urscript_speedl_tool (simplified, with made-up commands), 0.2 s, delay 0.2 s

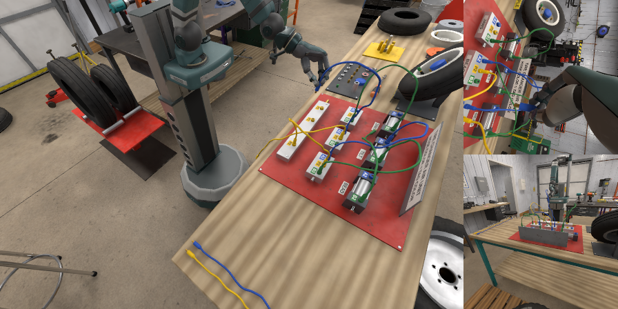R 261 412 623, 22 64 -73, 97 -6 24, 3, tips 14 34 125, 25 53 126, 7 51 125. Base. Camera 1570, -7 78 62, 100 8 0

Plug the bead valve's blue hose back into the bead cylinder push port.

speedl(in_tool([-0.155, 0.115, 0.137, 0.04, -0.10, 0.15]), a=5)
rq_move(255)
set_thumb([0.000, 0.000, 0.000])
set_index([0.000, 0.000, 0.000])
set_middle([0.000, 0.000, 0.000])
set_base([0.000, 0.000, 0.00])
